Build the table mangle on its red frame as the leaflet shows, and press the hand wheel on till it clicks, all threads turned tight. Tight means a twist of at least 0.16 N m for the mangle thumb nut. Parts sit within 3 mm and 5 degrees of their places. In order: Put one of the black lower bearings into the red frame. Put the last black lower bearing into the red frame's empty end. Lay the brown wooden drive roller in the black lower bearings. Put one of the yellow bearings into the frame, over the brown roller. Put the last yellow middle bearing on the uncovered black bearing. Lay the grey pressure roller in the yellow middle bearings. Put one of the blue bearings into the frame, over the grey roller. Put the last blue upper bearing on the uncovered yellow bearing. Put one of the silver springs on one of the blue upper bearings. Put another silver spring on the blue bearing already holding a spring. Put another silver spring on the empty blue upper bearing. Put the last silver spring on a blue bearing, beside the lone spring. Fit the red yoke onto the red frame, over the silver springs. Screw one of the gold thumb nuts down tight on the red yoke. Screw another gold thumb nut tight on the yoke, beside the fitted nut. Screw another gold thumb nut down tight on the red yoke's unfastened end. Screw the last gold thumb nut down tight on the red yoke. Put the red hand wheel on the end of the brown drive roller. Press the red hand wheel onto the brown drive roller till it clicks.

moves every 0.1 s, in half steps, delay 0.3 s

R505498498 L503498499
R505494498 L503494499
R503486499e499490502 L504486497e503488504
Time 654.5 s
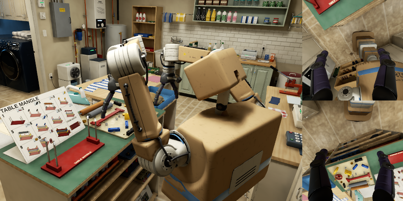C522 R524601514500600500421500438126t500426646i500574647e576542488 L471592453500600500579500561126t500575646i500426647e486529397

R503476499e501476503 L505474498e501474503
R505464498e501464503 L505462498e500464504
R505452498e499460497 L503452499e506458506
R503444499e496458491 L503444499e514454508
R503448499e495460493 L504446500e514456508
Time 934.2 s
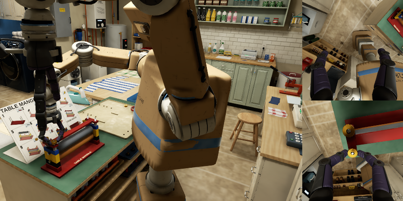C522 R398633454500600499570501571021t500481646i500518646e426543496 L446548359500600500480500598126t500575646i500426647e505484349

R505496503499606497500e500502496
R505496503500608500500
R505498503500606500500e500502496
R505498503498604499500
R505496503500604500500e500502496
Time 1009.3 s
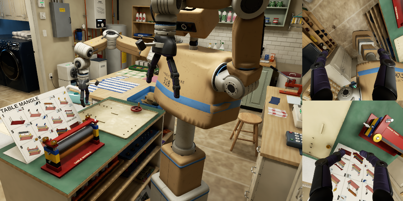C522 R408622541500600499505499400037t500473646i500526646e443535579 L510547406500600500447500585126t500575646i500426647e568484416

R488498539499462502500
R487502541502462501500
R486510538502460501500
R486520538502460501500
R488528539502462501500e497524505
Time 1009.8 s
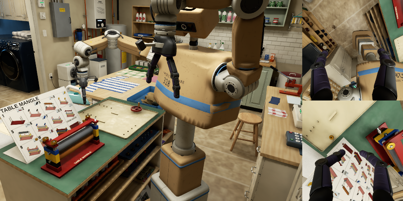C522 R404623551500600499537499407037t500473646i500526646e445535583 L510547406500600500447500585126t500575646i500426647e568484416

R488536539502462501500e495532504
R488540539499462502500e495534502
R487542541499462502500e497536505
R487542541501462503500e495538497
R488540539501462503500e496538495
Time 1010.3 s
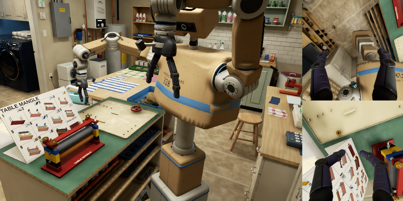C522 R400630561501600500568500426037t500473646i500526646e444540585 L510547406500600500447500585126t500575646i500426647e568484416

R487540536499462502500e494534490
R487544536500462500500e493536484
R489550533502466501500e492540477 Le494500503
R492558527501474503500e490548476
R497560517501486503500e494548474
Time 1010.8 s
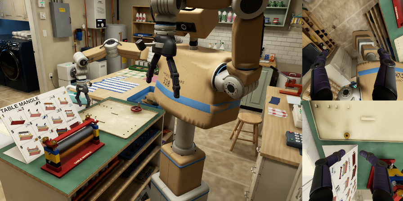C522 R395642572500600499589499455037t500473646i500526646e443550585 L510548406500600500447500585126t500575646i500426647e568484416

R502560505501494503500
R503534499
hold
R504496500
R504496500500500500500
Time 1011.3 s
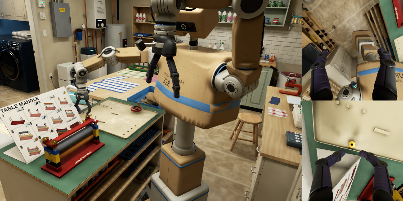C522 R393658578500600500596500474037t500473646i500526646e442561580 L510548406500600500448500585126t500575646i500426647e569484416

hold
hold
hold
hold
hold
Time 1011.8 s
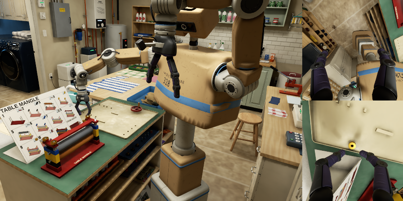C522 R392660579500600500596500474037t500473646i500526646e442562579 L510547406500600500448500585126t500575646i500426647e568484417

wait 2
R503512499
R502530501
R503536504
R503536502
R504532500
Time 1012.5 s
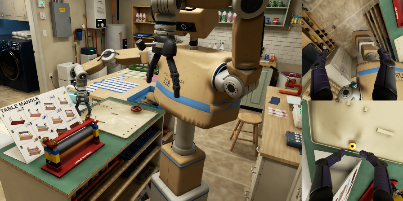C522 R392662579500600500596500474037t500473646i500526646e441564578 L510547406500600500447500585126t500575646i500426647e568484417

R504526500
R503514499
hold
R505496498
hold
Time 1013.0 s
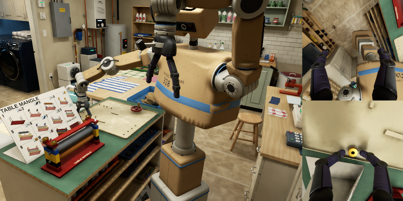C522 R392672579500600500596499474037t500473646i500526646e442575570 L510547406500600500448500585126t500575646i500426647e569484417

Rt500506500i500495500
R507494499t500512500i500489500
R509494500502500501500t500512500i500489500
Rt500505500
Rt500504497i500494497
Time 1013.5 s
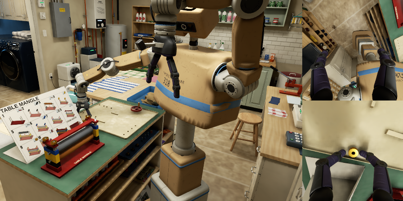C522 R392672579500600500596500474027t500479646i500522646e442574570 L510547406500600500447500585126t500575646i500426647e568484417

Rt500508495i500486494
Rt500513494i500482492
Rt500512495
R505490498t500513496i500482493
R505460498
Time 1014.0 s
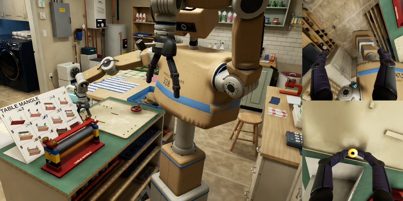C522 R392672579500600500596500474021t500481645i500519646e442574571 L510547406500600500447500585126t500575646i500426647e568484417

R505428498
R510406499500498500500
R513402498500494500500
R521424496500486500500
R533452491501478498500
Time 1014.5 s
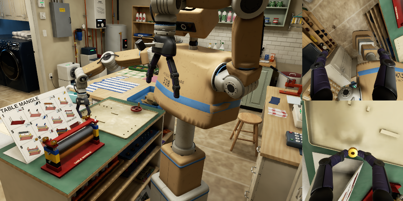C522 R392663579499600501597501474021t500482646i500519646e442567576 L510547406500600500448500585126t500575646i500426647e568484417

R539478487499470497500
R542490487499464497500
R544494486501462498500
R543494485500462500500
R539488483498462499500
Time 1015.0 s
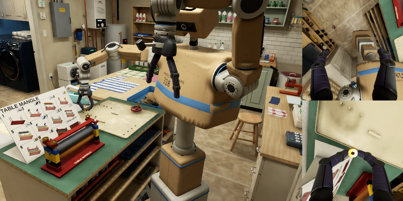C522 R398649577499600500600501493021t500482646i500519646e445554589 L510547406500600500448500585126t500575646i500426647e568484417

R536482481498462499500
R530476478501462498500
R525472475501462498500
R523468471500462500500e501484498
R523466471500464500500e499480497
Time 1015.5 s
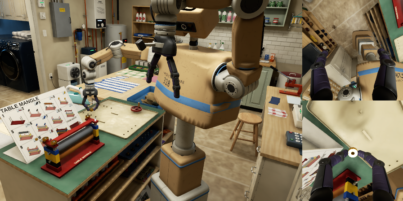C522 R408647573499600500596501529021t500482646i500519646e449552597 L510547406500600500447500585126t500575646i500426647e568484417

R523464471500462500500
R522466473499462497500
R521466470499462497500
R521464470500462500500
R521464470500462500500
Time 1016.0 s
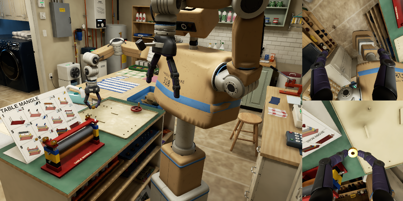C522 R413639565499600501580501560021t500482646i500519646e450548598 L510547406500600500447500585126t500575646i500426647e568484416

R523466471501462498500
R520466472501462498500
R520468472500462500500
R519472469500462500500e494474483
R519478469500462500500e492472477
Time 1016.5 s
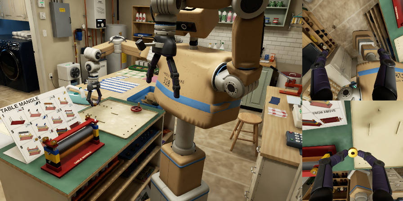C522 R418630558499600501553500585021t500482646i500519646e450545597 L510547406500600500447500585126t500575646i500426647e568484416

R516484468500462500500
R516490468501462498500
R516496468501462498500
R514496467498462499500
R512496466498462499500
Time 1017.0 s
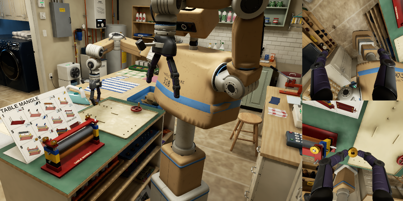C522 R422625549499600501517499599021t500482646i500519646e448539592 L510547406500600500447500585126t500575646i500426647e568484417

R514496467500464500500
R514496467500462500500
R513496468500462500500
R513498468500462500500
R514498467500464500500
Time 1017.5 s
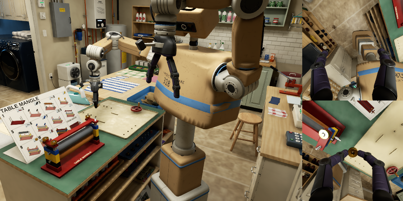C522 R425625540500600500481500598021t500482646i500519646e445537585 L510547406500600500448500585126t500575646i500426647e568484417

R514496467500464500500
R514496467500462500500e492488468
R514496467498462499500e493488467
R514496467498462499500
R513496468500462500500
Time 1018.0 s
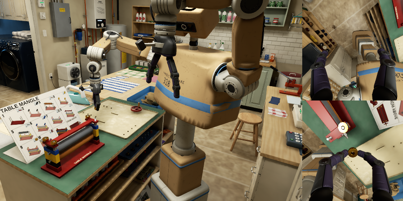C522 R427625532500600501451499587021t500482646i500519646e443536579 L510547406500600500447500585126t500575646i500426647e568484417

R512496466499462502500
R512496466499462502500
R513498468500464500500
R513498473500468500500
R511496481500476500500
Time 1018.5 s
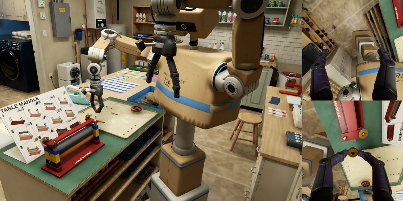C522 R430625523499600500424500565021t500482646i500519646e441534571 L510548406500600500447500585126t500575646i500426647e568484417

R507496488500488500500
R505496496500496500500
hold
hold
hold
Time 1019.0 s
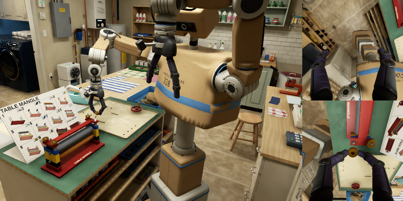C522 R432625517500600500411499546021t500482646i500519646e440533565 L510548406500600500447500585126t500575646i500426647e568484417

hold
R502498501
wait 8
R495502488
R489508478
R492512482
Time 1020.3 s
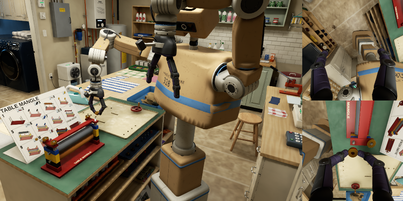C522 R432625517500600500411500546021t500482646i500519646e440533565 L510547406500600500447500585126t500575646i500426647e568484417

R498512492
R501512498
R503512499
R503514499
R503514499
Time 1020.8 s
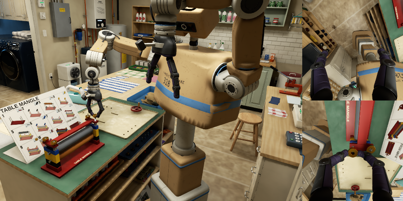C522 R429628514500600501411500546021t500482646i500519646e440535561 L510548406500600500448500585126t500575646i500426647e568484417

R504508500498500499500
hold
hold
R502498501500544500500
R503498499500590500500
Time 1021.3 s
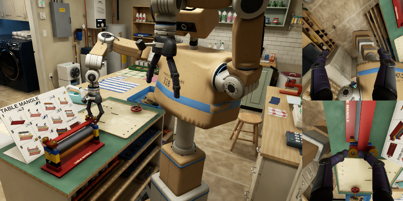C522 R429632514500600500411500546021t500482646i500519646e439537561 L510547406500600500447500585126t500575646i500426647e568484417

R503498499500606500500e498508499
R502500501500610500500
R502498501500608500500
R502498501500610500500
R502500501500610500500e499502497
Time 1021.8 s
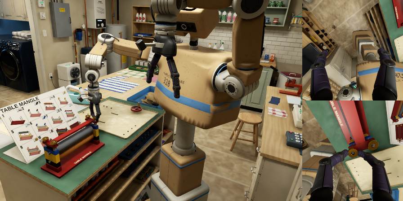C522 R429632513500600500454501589021t500482646i500519646e439539561 L510548406500600500448500585126t500575646i500426647e568484417

R503498502500608500500
R503498502502610501500e499502493
R503500502500608500500
R503498502500608500500e501492494
R503498502500606500500
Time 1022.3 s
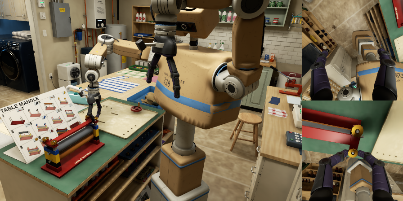C522 R429632513500600499543501590021t500482646i500519646e438540562 L510547406500600500447500585126t500575646i500426647e568484417

R503498502500608500500
R503498502500608500500e499502493
R504498500500610500500
R504498500500606500500e499502493
R504498500498610499500e500498496
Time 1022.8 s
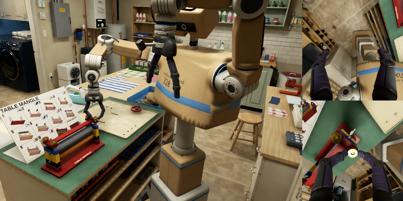C522 R429632513500600500599500513021t500482646i500519646e438541562 L510548406500600500447500585126t500575646i500426647e568484417

R504498500498608499500e500496496
R504498500498608499500
R504498500500610500500e499504493
R504498500500608500500e500498491
R504498500500608500500
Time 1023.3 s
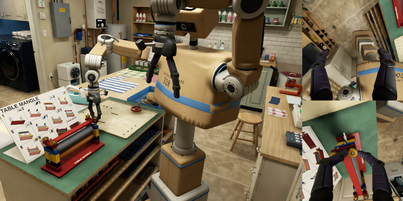C522 R429632514500600500564500423021t500482646i500519646e438540562 L510547406500600500447500585126t500575646i500426647e569484416

R504498500498606499500e499506497
R504498500498606499500e501494494
R503498499500608500500
R503498499500600500500
R504498500500564500500
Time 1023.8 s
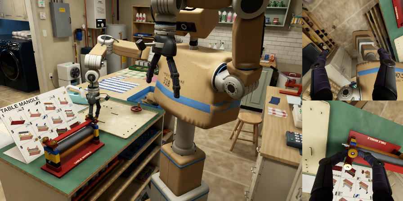C522 R429632514500600500468500405021t500482646i500519646e438541562 L510547406500600500447500585126t500575646i500426647e568484416

R503498499499524502500
hold
hold
R503498499500496500500t500510496i500487496
R503498499500488500500t500503499i500495499
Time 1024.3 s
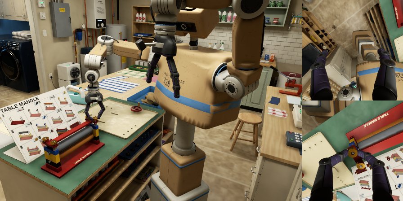C522 R429632514500600500415500447021t500482646i500519646e438542562 L510547406500600500448500585126t500575646i500426647e568484417

R503498499500452500500t500499500i500501500e501488494
R503498499500414500500t500497500i500503500
R504498500500398500500t500495500i500505500
R504496500500396500500
R503496499500394500500t500497500i500502500
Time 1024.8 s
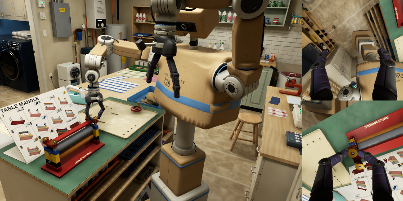C522 R429632514500600500432500427024t500480646i500520646e439540561 L510547406500600500447500585126t500575646i500426647e568484417

R502496501500394500500i500501500e503484486
R502498501502394501500t500499500
R504496500500392500500i500501500
R504496500500392500500
R502496501499396502500
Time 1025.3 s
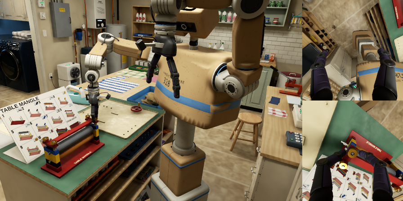C522 R429632514500600500513500401032t500475646i500524646e439537561 L510548406500600500448500585126t500575646i500426647e568484417

R502498501500394500500
R503498499500392500500
R503496499500392500500e498506495
R504496500499392502500
R504498500499394502500
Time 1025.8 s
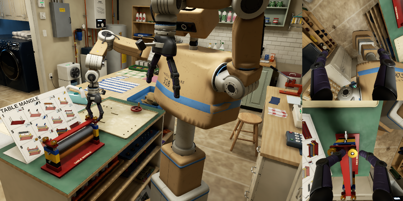C522 R429632514501600500594499466034t500475646i500525646e440534559 L510547406500600500447500585126t500575646i500426647e568484417

R503498502502394501500e498506495
R503496499502394501500
R503496499500394500500
R503496499500392500500e498504499
R503498502500394500500
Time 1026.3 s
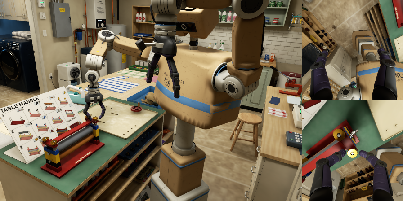C522 R429632514500600500579500561034t500475646i500525646e439535559 L510548406500600500448500585126t500575646i500426647e568484417

R503498502500396500500
R503496499500394500500e499502497
R503496499500394500500
R502498501500392500500
R502498501499394502500e499506497
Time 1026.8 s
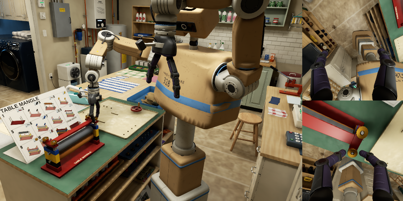C522 R429632514500600500502500600034t500475646i500525646e439535559 L510547406500600500447500585126t500575646i500426647e568484416

R503498502500394500500
R503498502500394500500
R503496499500400500500
R503496499500440500500
R503496499500478500500
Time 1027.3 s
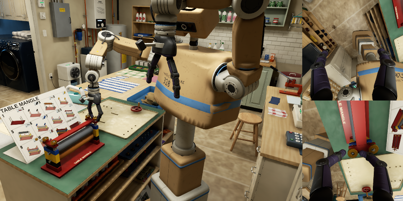C522 R429632514500600500417500556034t500475646i500525646e439535560 L510548406500600500448500585126t500575646i500426647e568484417

hold
hold
R503496502500504500500t500506500i500495500
R503496502500506500500t500512500i500489500
R504498500500506500500t500512500i500489500
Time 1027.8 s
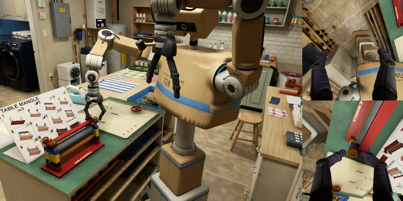C522 R429632513500600500401500511034t500475646i500525646e440534559 L510547406500600500447500585126t500575646i500426647e568484417

R503498499500514500500t500501499i500499499
R502498501500548500500t500504497i500492496
R502500501500586500500t500509495i500485493
R503498499499602502500t500512495i500482493
R503496499499606502500
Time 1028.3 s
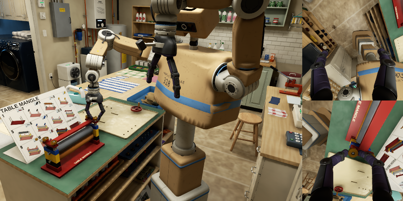C522 R429632514500600500403500523024t500481647i500521647e440535559 L510547406500600500447500585126t500575646i500426647e568484417

R503496499500604500500t500513496i500483494
R503496499500604500500t500513495e498508495
R502496501500606500500
R502496501500606500500
R502498501500608500500
